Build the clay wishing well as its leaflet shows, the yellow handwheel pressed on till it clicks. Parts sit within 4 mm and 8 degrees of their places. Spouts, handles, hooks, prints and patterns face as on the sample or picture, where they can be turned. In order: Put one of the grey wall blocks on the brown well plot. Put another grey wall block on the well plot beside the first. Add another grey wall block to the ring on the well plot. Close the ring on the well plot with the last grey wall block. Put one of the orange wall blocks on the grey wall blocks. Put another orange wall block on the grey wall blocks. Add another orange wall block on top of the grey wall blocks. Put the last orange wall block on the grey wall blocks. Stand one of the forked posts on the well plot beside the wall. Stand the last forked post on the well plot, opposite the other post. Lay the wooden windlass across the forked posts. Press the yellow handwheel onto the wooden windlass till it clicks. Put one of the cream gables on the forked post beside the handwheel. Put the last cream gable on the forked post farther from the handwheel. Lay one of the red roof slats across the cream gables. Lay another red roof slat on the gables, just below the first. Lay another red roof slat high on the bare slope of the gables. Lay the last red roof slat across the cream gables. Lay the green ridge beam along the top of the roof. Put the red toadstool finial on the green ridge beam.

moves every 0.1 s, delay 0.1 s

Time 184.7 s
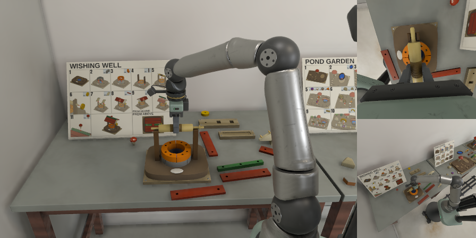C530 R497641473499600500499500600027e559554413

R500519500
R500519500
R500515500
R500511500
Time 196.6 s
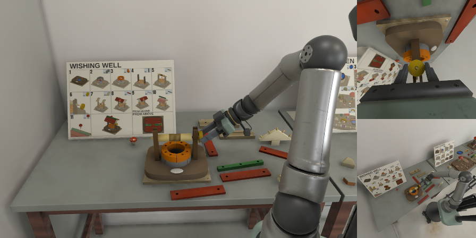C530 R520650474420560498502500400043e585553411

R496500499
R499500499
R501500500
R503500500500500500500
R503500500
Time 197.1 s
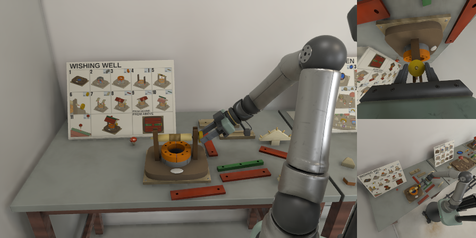C530 R520650473420560498502500400043e585553411

hold
hold
R501500500500500500511
hold
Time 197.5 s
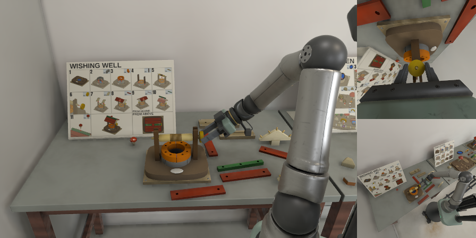C530 R521650473420560498502500400043e585553410

hold
hold
hold
R505498501
R512496501
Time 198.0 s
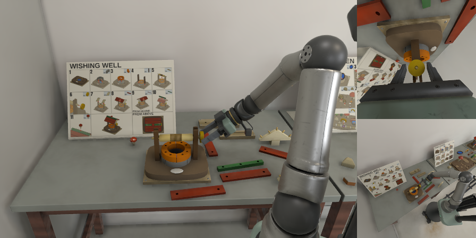C530 R521650473420560498502500400054e586553410

R523495504500500498500
R533496508500500495500
R541500514500500490500
R546504521500500486477
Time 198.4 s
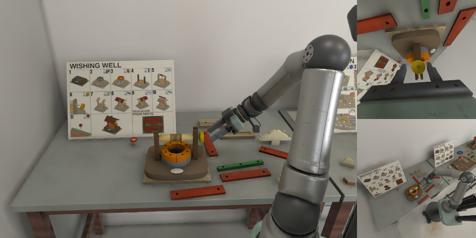C530 R531648475423563498502500400054e586552408

R548506524500500484500
R549506524501500483500
R549506523501500483500
R549506524501500483500
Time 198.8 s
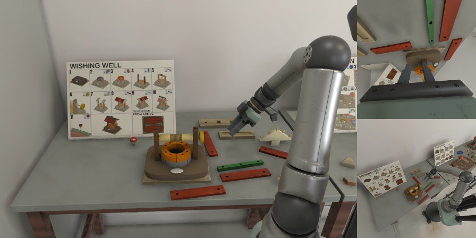C530 R553650485439579498502499400031e587553410

R549505524501500483500e506507513
R549505524501500483500
R550505524501500483500
R549505524500500483500
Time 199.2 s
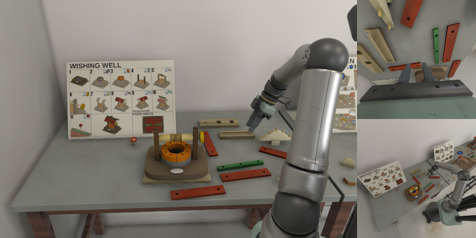C530 R575652495462592499502500400031e590556416

R548504524501500483500
R547504523501500484500
R541504520501500486500
R534503517501500488500
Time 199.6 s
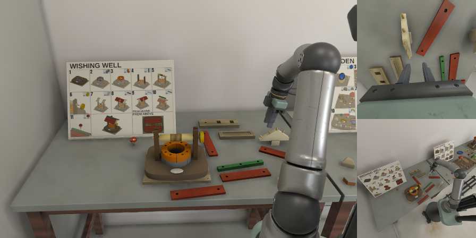C530 R597654505486599499502500400031e590560423

R523502512501500492500
R514501507500500495500e503505505
R506500503
hold
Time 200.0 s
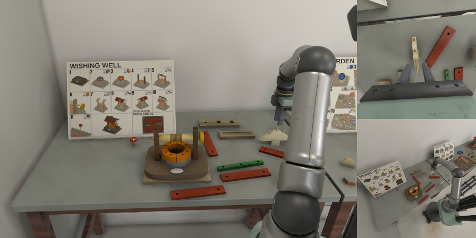C530 R609655510499600500501500400031e591564428

hold
R500501500
hold
hold
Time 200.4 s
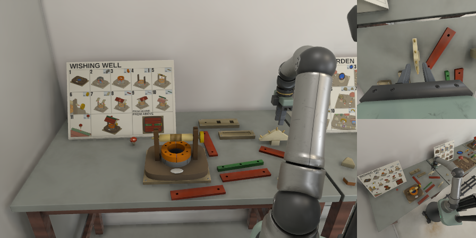C530 R609655511500600500501500400031e591564428

R499504500
R499510500
R499517500
R498523500
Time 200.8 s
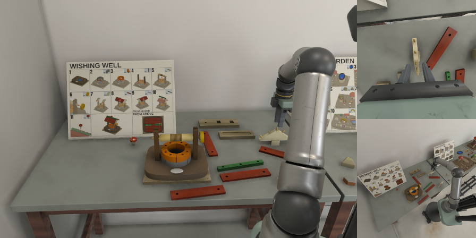C530 R609658511500600500501500400031e591565429

R498525500501499499500
R499525500
R500523500500500500500
R501521500
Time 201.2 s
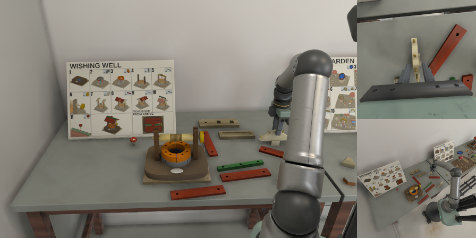C530 R608669511500600500502500400031e592567432

R500516500
R500509500
R500504500
hold
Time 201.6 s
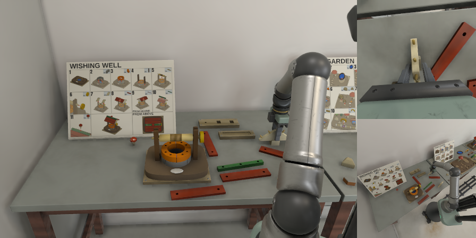C530 R608675511500600500502500400031e592570435

R500500500500500500475
hold
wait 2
R500499500
R500494500
